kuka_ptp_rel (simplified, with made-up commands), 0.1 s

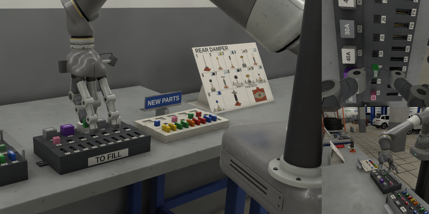R joints -67 49 -48 87 16 79 150, 542 352 967, -7 -3 -100, -95 -30 7, 4, tips 0 -15 174, 30 94 177, 0 13 177, -30 95 177. Torso joints 778. Camera -499 547 1317, 89 -35 -29, -35 -94 4

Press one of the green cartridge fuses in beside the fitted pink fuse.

PTP_REL {A1 -0.76, A2 0.61, A3 0.19, A4 -0.99, A5 0.13, A6 0.39, A7 1.18}
GRIP(0.0)
